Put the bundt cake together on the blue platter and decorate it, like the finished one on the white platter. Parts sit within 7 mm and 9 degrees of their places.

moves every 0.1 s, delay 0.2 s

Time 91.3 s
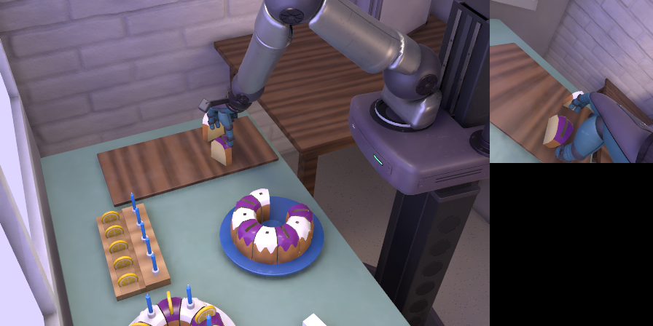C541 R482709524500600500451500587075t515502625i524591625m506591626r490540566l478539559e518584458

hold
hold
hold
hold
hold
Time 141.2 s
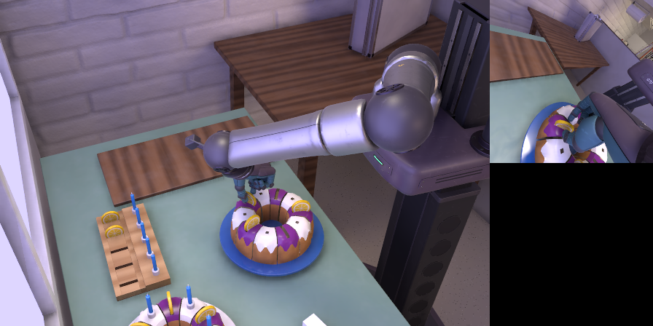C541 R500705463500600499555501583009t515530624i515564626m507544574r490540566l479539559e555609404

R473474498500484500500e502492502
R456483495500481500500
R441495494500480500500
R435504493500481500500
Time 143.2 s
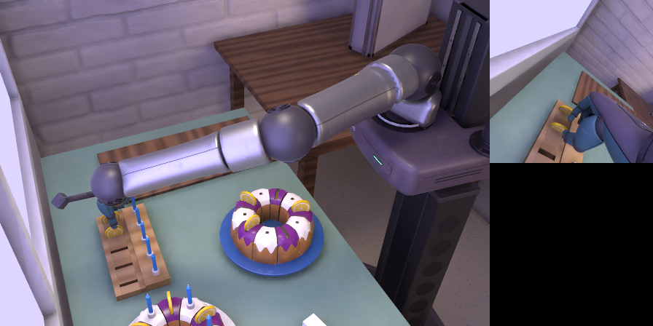C541 R420717452500600500463500593009t515530624i515564626m507544574r490540566l479539559e517634427

R501500501
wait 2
R501506501500502500500
R502512501500504500500
R502517501500504500500
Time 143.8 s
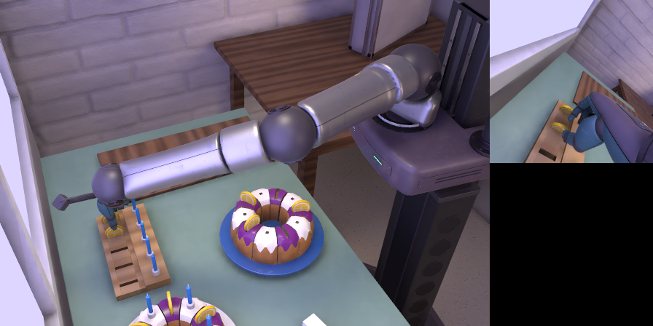C541 R420717452500600500462500593009t515530624i515564626m507544574r490540566l479539559e517634427

R502517501499503500500t500505500i501493500
R501513501
R501508501i501493499
Rt500504500i501493499
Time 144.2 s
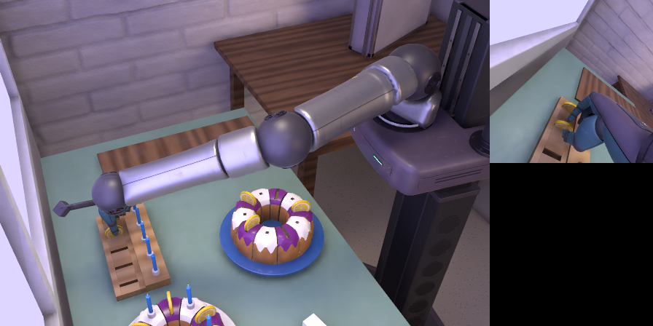C541 R420723452500600500466500594005t515532624i515561626m507544574r490540566l479539559e516638428

Rt500504500
Rt500504500i500496500
Rt500502499i500498499
Rm500500499r500500499l500500499
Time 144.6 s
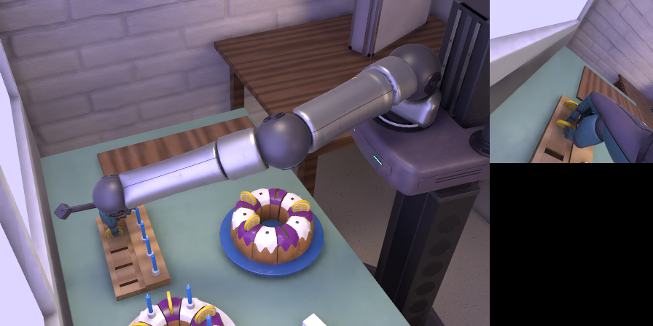C541 R420724452500600500466500594000t515536625i516555626m507544574r490540566l479539559e515639429

Rm500500498
R501495501r500501498l500500498
R501487501
R501474501
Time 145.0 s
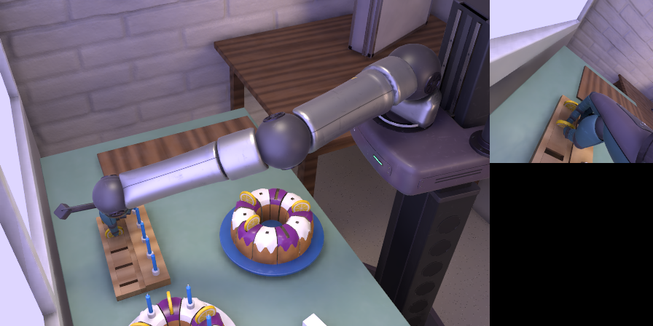C541 R420724452500600500466500594000t515536624i516555625m507544573r490540565l478539558e515639429

R501461502e504480494
R502457502500503500500
R503462502500508500500
R507471502500515500500
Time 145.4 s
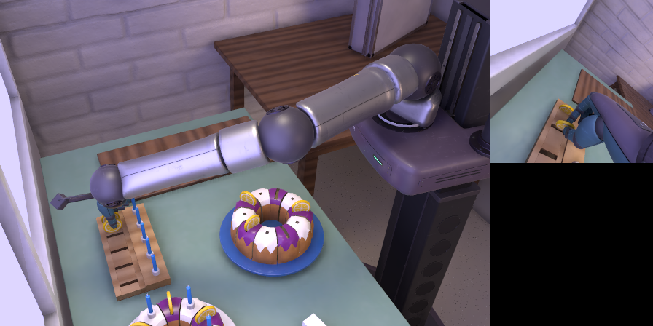C541 R420715452500600500466500594000t515536624i516555625m507544572r490541563l478539557e516635427

R512478503500519500500
R520481505500522500500
R527482506500523500500
R536484508500523500500m500500499
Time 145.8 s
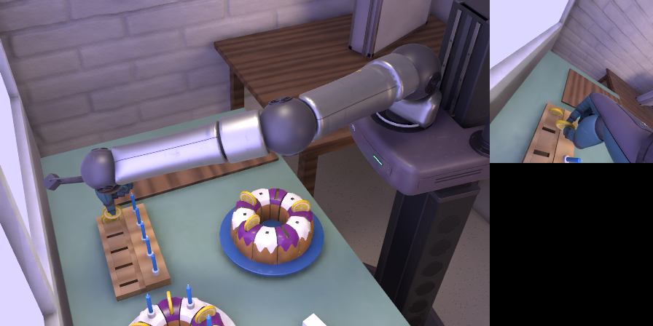C541 R423706452500600500482500598000t515536624i516555625m507544572r490541563l478539557e517630427

R544486509500523499500
R548488510500523499500
R549490510500523499500
R548492510500523499500
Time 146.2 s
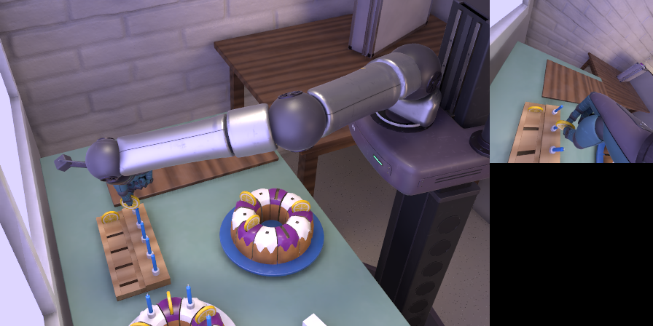C541 R435701455500600500510500600000t515536624i516555625m507544571r490541563l478539557e520625424

R546493509500523500500e515488488
R545493509500523500500e515490489
R544493509500523500500e514491490
R544493509500523499500
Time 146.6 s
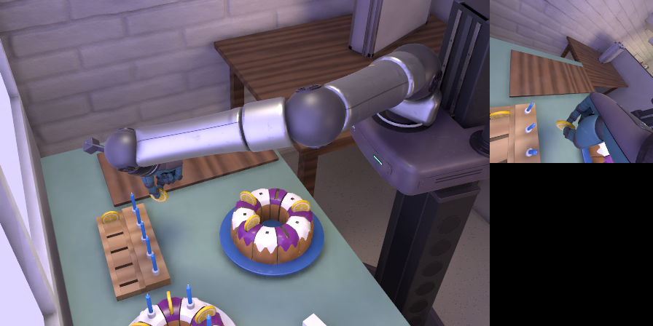C541 R451698458499600500536500593000t515536624i516555625m507544571r490541563l478539557e526619419

R543493509500523499500
R543493509500523499500
R543493509500524499500
R544493509500524500500
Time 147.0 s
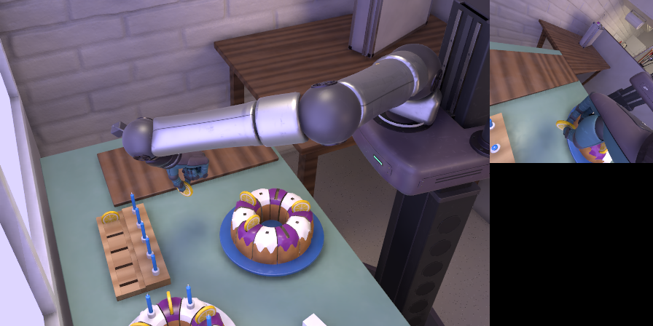C541 R465696460500600500560500580000t515536624i516555625m507544571r490541563l478539557e532615416

R544493509500524499500
R544493509500523500500
R544493510500523499500e511489497
R546494510499522500500e513489496
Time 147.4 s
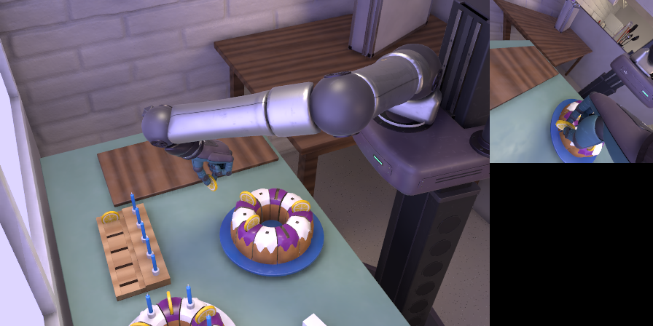C541 R480693463500600500580500560000t515536624i516555625m507544571r490541563l478539557e536610414

R550494511499522499500
R551495510500522500500
R550497510500523499500
R545500509500523499500
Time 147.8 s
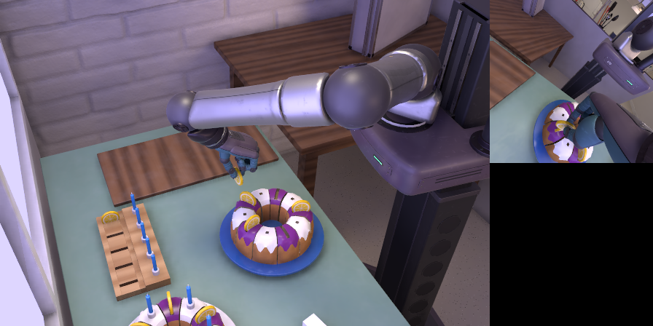C541 R496691466500600500593501537000t515536624i516555625m507544571r490541563l478539557e541605413

R538503508500524499500
R531506507500523500500
R525508506500523500500e494503502
R519511505500522500500
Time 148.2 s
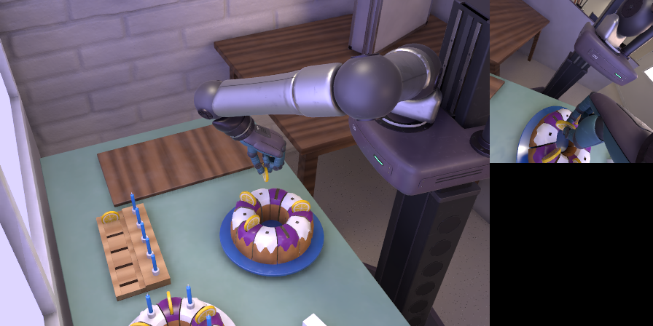C541 R511692469500600500599500511000t515536624i516555625m507544571r490541563l478539557e544601413

R512513504500521500500
R507511502499516500500
R503507502499510500500
hold
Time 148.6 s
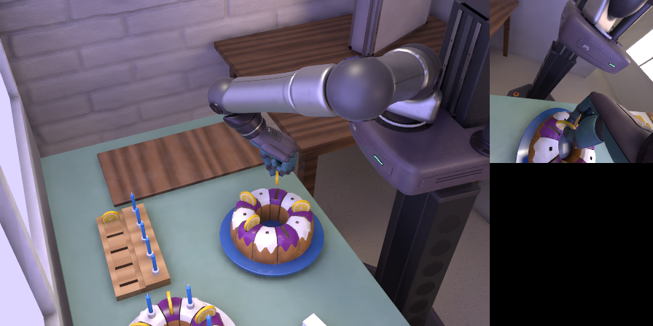C541 R517696470500600500599500485000t515536624i516555625m507544571r490541563l478539557e541603414

hold
hold
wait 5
R501505500500502501500
R501511500501505501500
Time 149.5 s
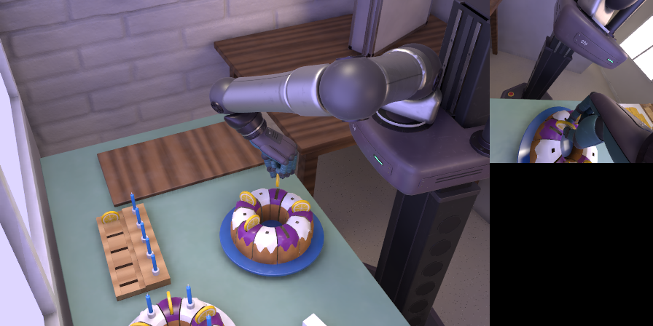C541 R517697470500600500598500479000t515536624i516555625m507544571r490541563l478539557e539603415

R501515500501506501500
R500515501500505501500
R500513501500503501500
R501512501
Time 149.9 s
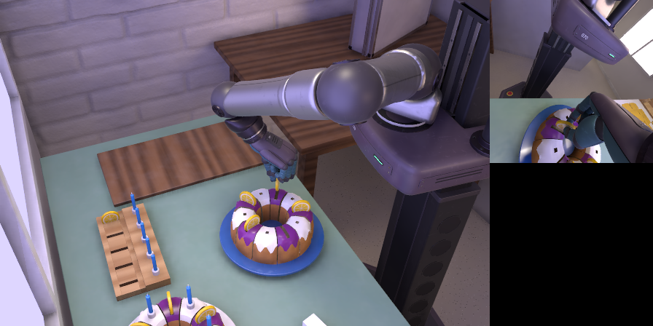C541 R517700470499600501597501475000t515536624i516555625m507544571r490541563l478539557e538605415

R501512501
R501512501
Re497508499
R500504501
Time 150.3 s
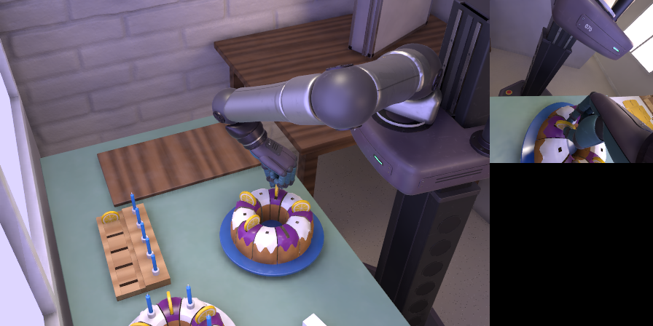C541 R517705470498600501596502473000t515536624i516555625m507544571r490541563l478539557e536607415

hold
hold
hold
Rt500501500i500499500
R501499501t499500500i500499500
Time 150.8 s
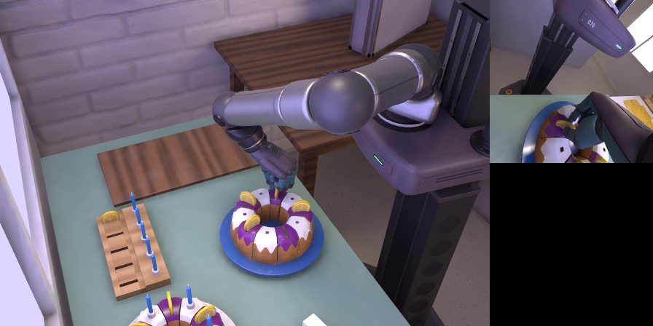C541 R517707470498600501596502473000t515536624i516555625m507544571r490541563l478539557e536609415

Rt500498500i500502500
Rt500496500i499504500
Rt501493500i499508500m500500501r500500501l500500501
Rt500496500i499507500m500500502
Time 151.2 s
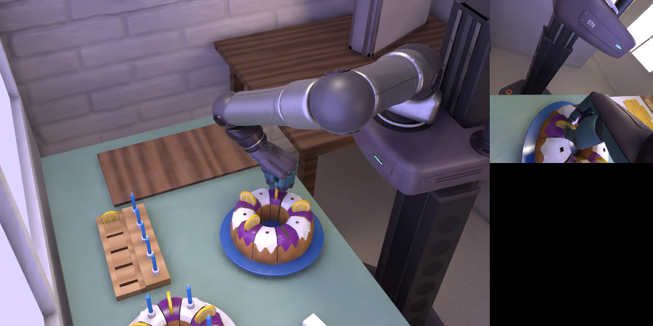C541 R517706470498600501596502473000t514535624i516556625m507544571r490541563l478539557e536609414

Rt500498500r500500502l501500502
hold
R500495501m500500501
R501487501i500501500
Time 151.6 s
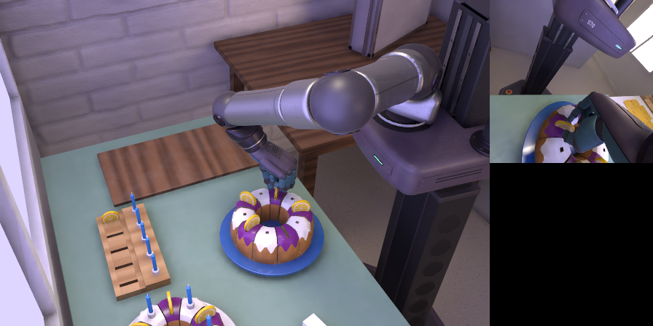C541 R517706470498600501596502473008t515530624i515563625m507544573r490541565l478539559e536609414

R500481501500497500500
R499478501499492500500
R495479501500486500500
R489482501500482500500e512493495
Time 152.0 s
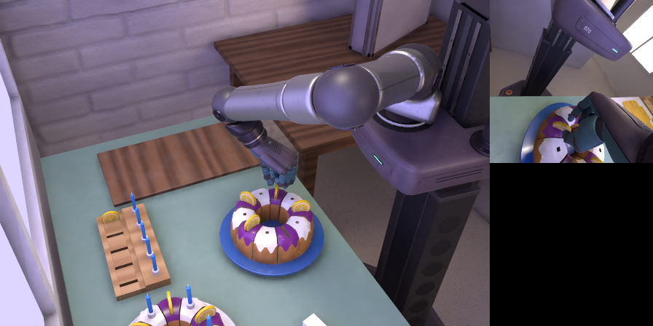C541 R517702470498600501597502475009t515530624i515563625m507544574r490541566l479539559e537607415

R482486500500479500500e509498495
R474490500500477500500e503503497
R466494500500477500500e497506499
R459498499500477500500e491510501
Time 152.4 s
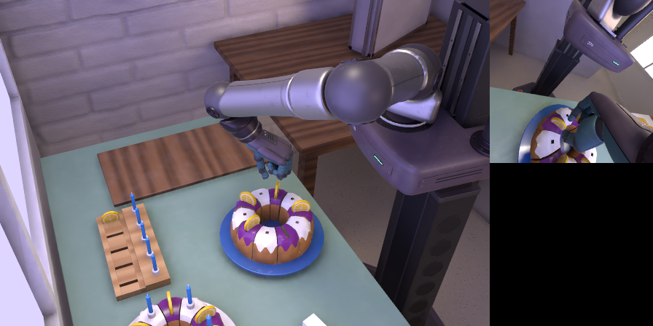C541 R513696469498600500600502495009t515530624i515563625m507544574r490541566l479539559e541604413

R454501499500477500500
R453503499500477500500
R453504499500477500500
R455505498500477500500
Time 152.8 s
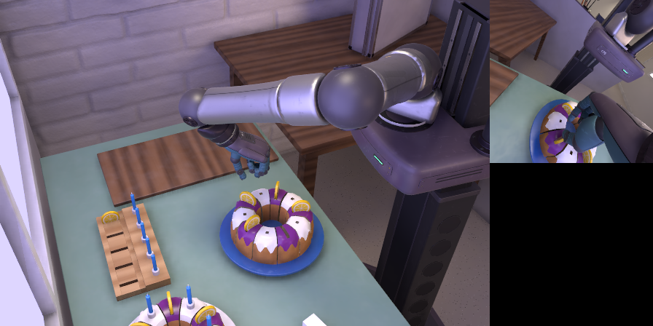C541 R498696469499600499597501523009t515530624i515563625m507544574r490541566l479539559e539606414

R457505498500477500500
R458505499500477501500
R458505499500477501500e488516504
R458505499500477501500e487517505
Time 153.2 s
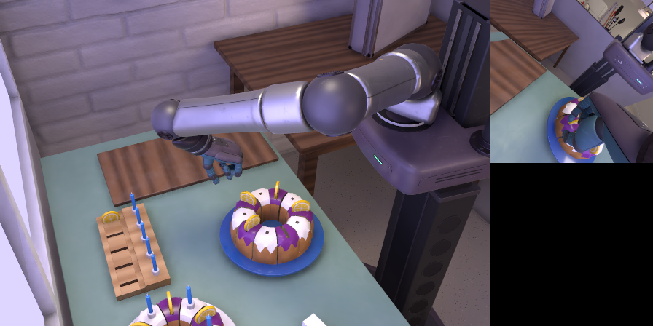C541 R483698468500600499588501548009t515530624i515563625m507544574r490541566l479539559e533611416

R458505499500476500500e487516506
R457505498500476500500e487515507
R457505499500476500500
R458505498500477501500
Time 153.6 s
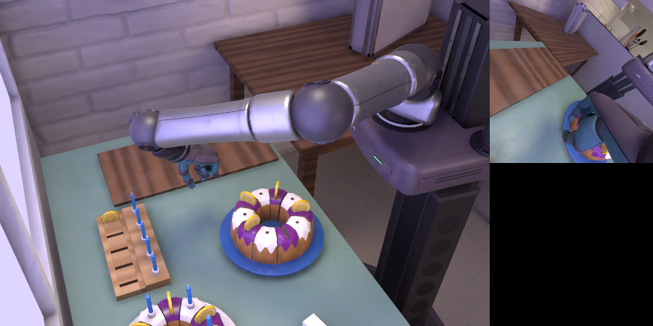C541 R468699467500600499571501570009t515530624i515563625m507544574r490541566l479539559e529616417

R458505499500477501500
R458505499500477501500
R457505499500477500500
R455505499500477500500
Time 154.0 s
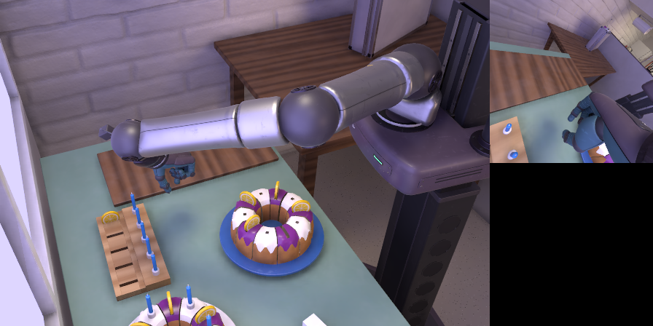C541 R453701466500600499549501587009t515530624i515563625m507544574r490541566l479539559e524620420

R453506498500477501500
R452508499500477501500
R454510498500477501500
R457512499500477501500
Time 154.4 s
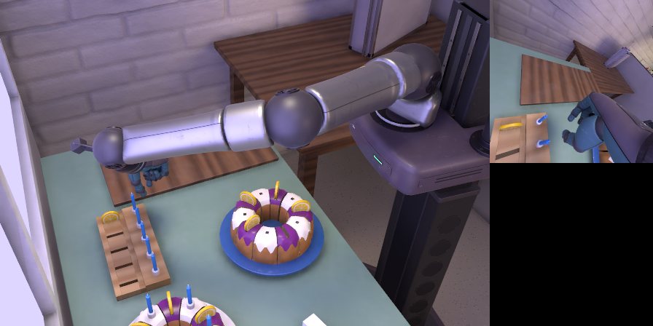C541 R438703465501600499524500597009t515530624i515563625m507544574r490541566l479539559e519625425

R463513499500477501500
R468515499500477501500e490519512
R474516499500476501500
R480518500500476501500
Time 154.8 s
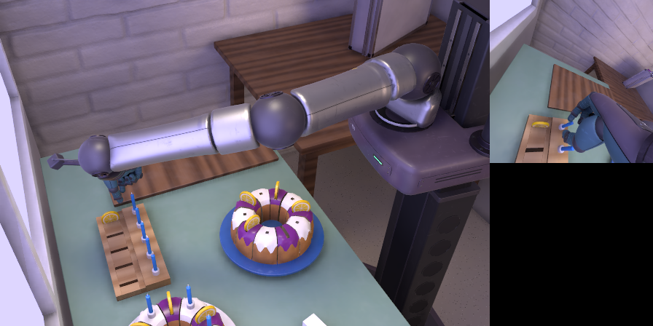C541 R423708464501600500497500600009t515530624i515563625m507544574r490541566l479539559e513631432

R486518500500478501500
R492518501500480501500
R496514501500485500500
R499509501500491500500
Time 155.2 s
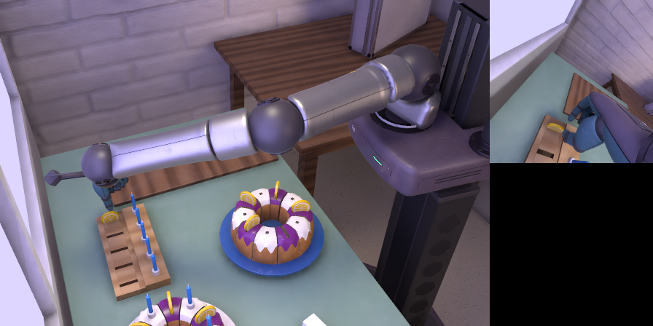C541 R416714463500600500470500596009t515530624i515563625m507544574r490541566l479539559e512635433

hold
hold
hold
hold
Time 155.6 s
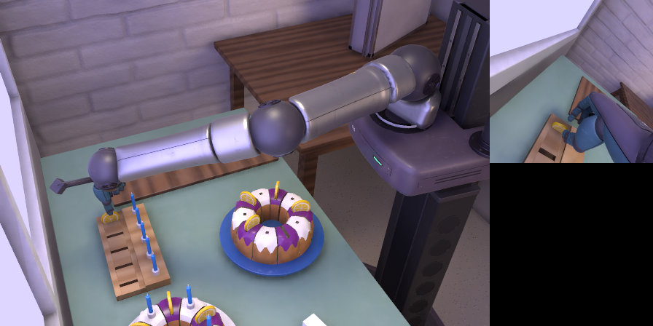C541 R415717463500600500460500592009t515530624i515563625m507544574r490541566l479539559e512635432

hold
hold
hold
R502499501
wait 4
R501505501500503500500
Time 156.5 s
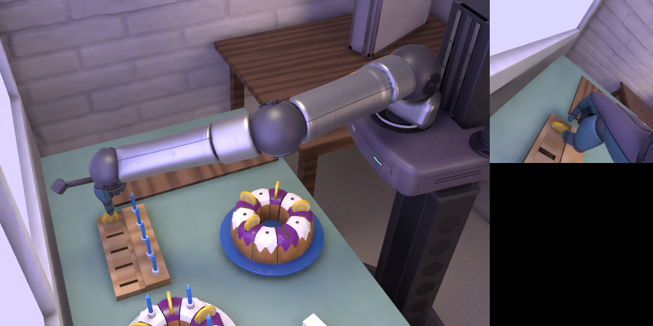C541 R416717463500600500460500592009t515530624i515563625m507544574r490541566l479539559e513635432

R501512501500506500500
R501518501
R500518502t500504500i500496500
R501513502
R501507501t500504500i500495500
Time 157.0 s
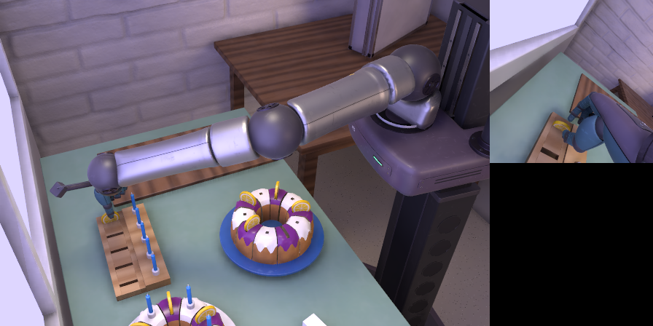C541 R416720463500600500465500594009t515530624i515563625m507544574r490541566l479539559e512638433

Rt500504500i500495500
Rt500504500i500495500
Rt500504500i500495500
Rt500504500i501495500
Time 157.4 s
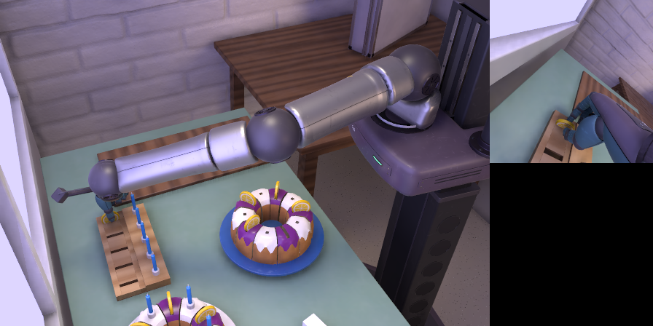C541 R416724463500600500465500594002t515535624i516558626m507544574r490541566l479539559e511641434

Rt500501499i500498499
Ri501497498m500499499r500500499l500500499
R501495501i500498499m500499498
R501488501t500502500r500500498l500500498
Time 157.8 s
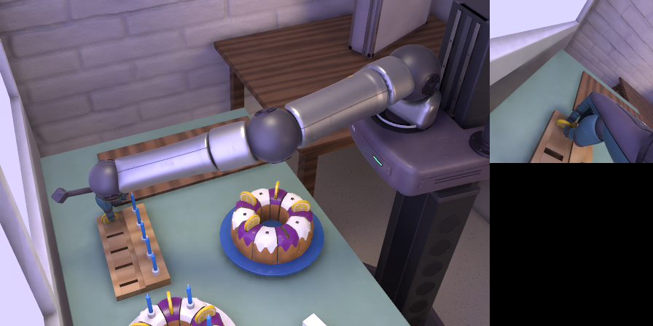C541 R416724463500600500465500594000t515537625i516555626m507544574r490541566l479539559e511641434

R501474501t501502500m500500498
R501461501
R503454501500504501500t501503499
R507457500500510500500i500497499
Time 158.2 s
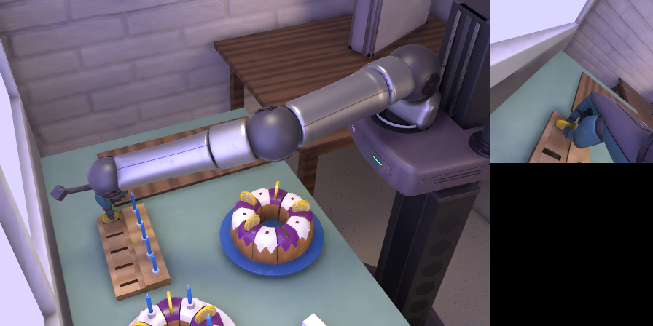C541 R416721463500600500465500594000t515536624i516555626m507543572r490541564l478539558e511638434

R517464498500516500500
R529471494500520500500t500502500e512487485
R543476491500521500500
R555481488500520500500
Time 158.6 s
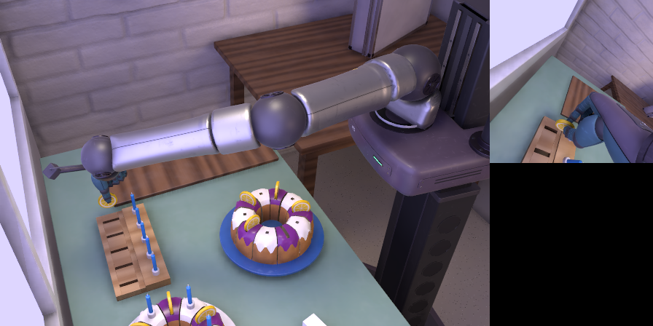C541 R418707463500600500474500597000t515537624i516555626m507543571r490541564l478539557e513630432

R562485487500520500500
R565488487500521499500
R566490487500522499500
R565491487500523499500
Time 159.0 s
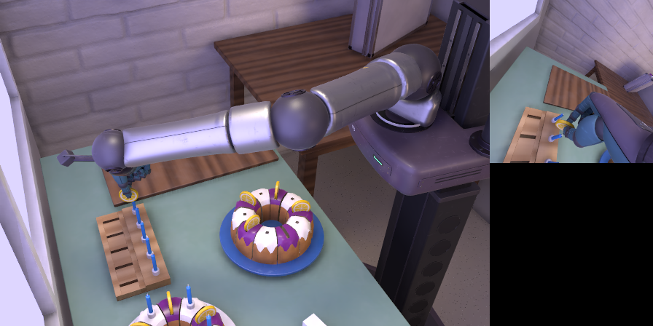C541 R434700459499600500497500600000t515537625i516555626m507543571r490541564l478539557e523623422

R565492486500523499500e536486477
R565492486500523499500e536487479
R565492486500523499500e535486482
R566492487500523499500e536485484
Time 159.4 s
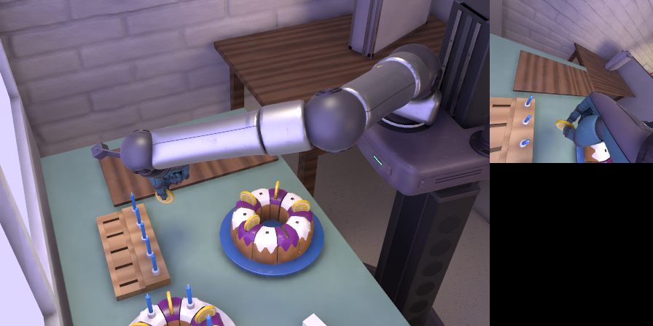C541 R456696454499600500523500597000t515537625i516555626m507543571r490541564l478539557e535616413

R565492487499523499500e536483487
R565491487500523500500e537484488
R565491486500523500500e538484490
R566492486500521499500e541484491
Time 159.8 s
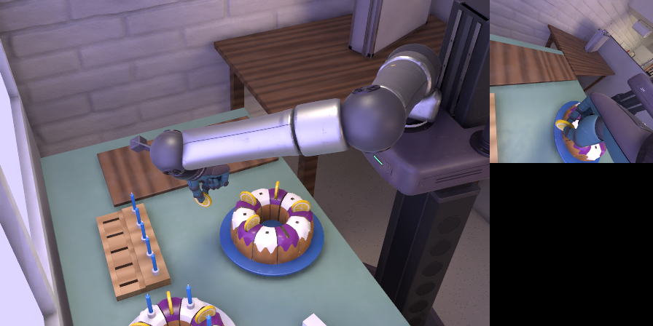C541 R478694450500600500548500588000t515537625i516555626m507543571r490541564l478539557e548611407

R566494486500520499500
R565497487499520499500
R559502488500521499500
R550507490500522499500
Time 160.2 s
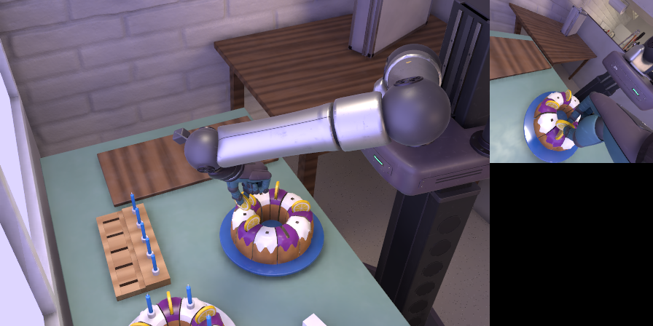C541 R500691444499600500569500573000t515537625i516555626m507543571r490541564l478539557e562605403

R537512493500522499500
R524515496499520499500
R512514499499515500500
R505509500
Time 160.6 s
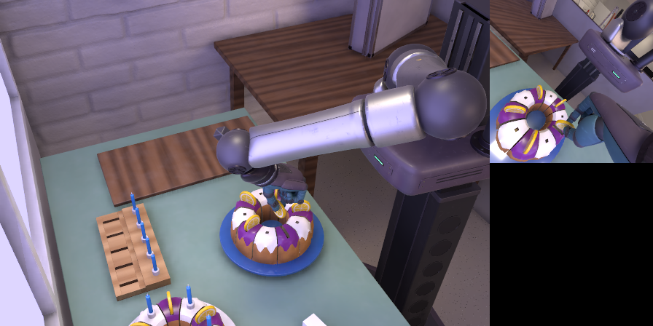C541 R518693441500600500585500553000t515537625i516555626m507543571r490541564l478539557e571602403

hold
hold
hold
hold
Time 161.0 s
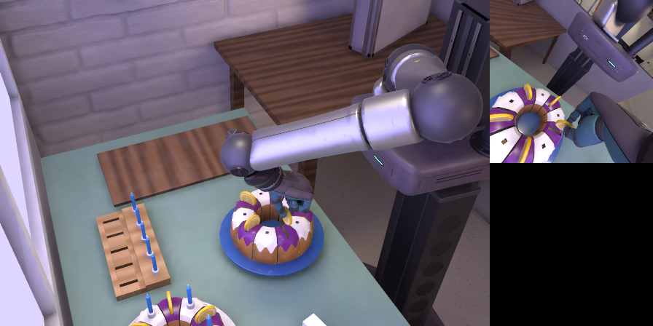C541 R521697440500600500591500542000t515537625i516555626m507543571r490541564l478539557e570603402

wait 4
R500505501500502500500e499507497
R500511501500503501500
R500515500500503501500
R500515500499502501500
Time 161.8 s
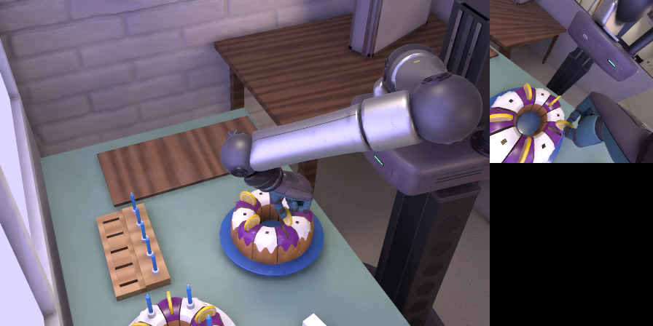C541 R521698440500600500591500541000t515537625i516555626m507543571r490541564l478539557e570604402

R500514501
R500512501
R501512501
R501512501
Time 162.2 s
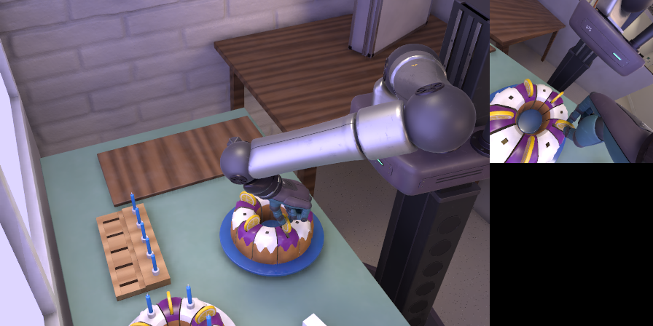C541 R520703439499600499592501538000t515537625i516555626m507543571r490541564l478539557e568607401

hold
hold
hold
R501500501
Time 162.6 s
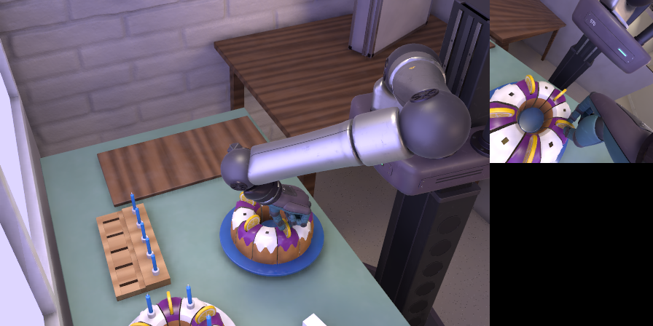C541 R520706439499600499592501538000t515537625i516555626m507543571r490541564l478539557e567609401

hold
hold
hold
Ri500498499
Rt500501500i500499500
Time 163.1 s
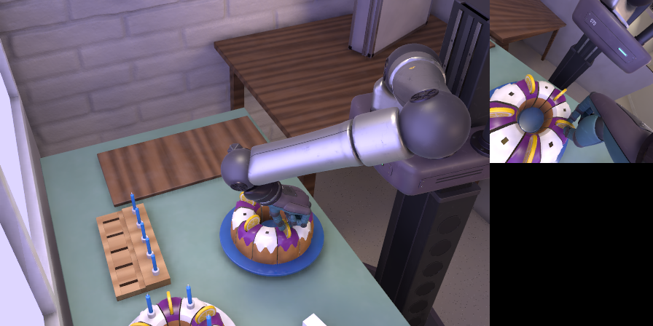C541 R520707439499600499592501538000t515537625i516555626m507543571r490541564l478539557e567609401

R500499502t500499500i500501500
Rt500496500i500503500
Rt500494500i499505500
R501499501t500493500i499508500m500500501r500500501l500500501
Rt500496500m500500502r500500502l500500502
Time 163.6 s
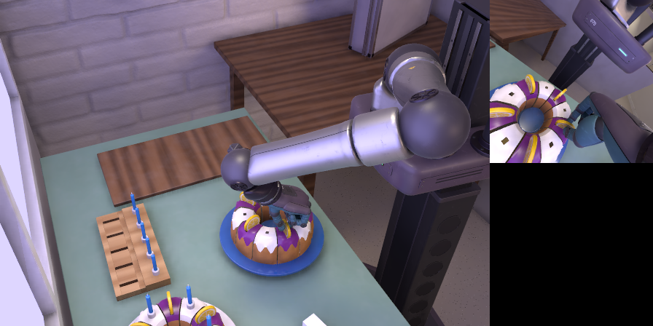C541 R520707440499600499592501538000t515535625i516556626m507543571r490541564l478539557e567609401

hold
Rm499500502
hold
R500498501
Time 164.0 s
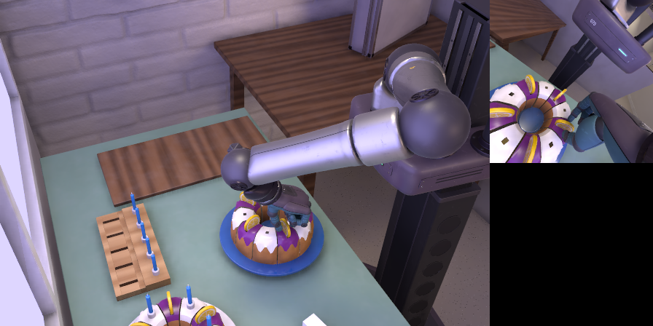C541 R520706440499600499592501538009t515529625i515564626m507543574r490541565l478539559e567609401

R500491501
R500483501
R498475502500495500500e508488503
R493472504500489500500e510489502
R480476509500483500500
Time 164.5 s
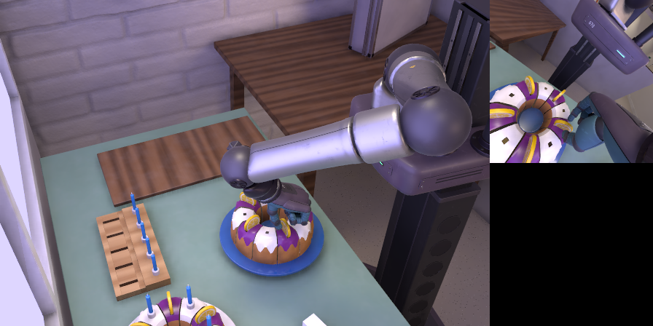C541 R520704439499600499592501539009t515529625i515564626m506543574r490541565l478539559e568608401

R466483513500479500500
R451493518501479500500
R442501521501479500500
R437506523501479500500
